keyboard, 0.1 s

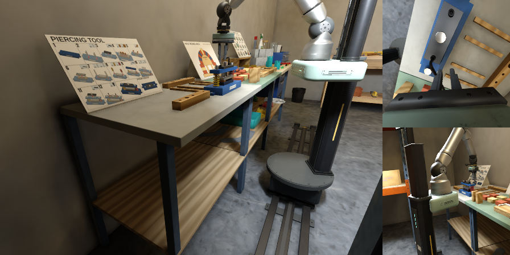R 170 39 1103, 0 100 0, -100 0 4, 18. Base. Camera 1020, -1 38 93, 100 3 0

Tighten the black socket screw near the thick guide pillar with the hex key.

> d18 q2
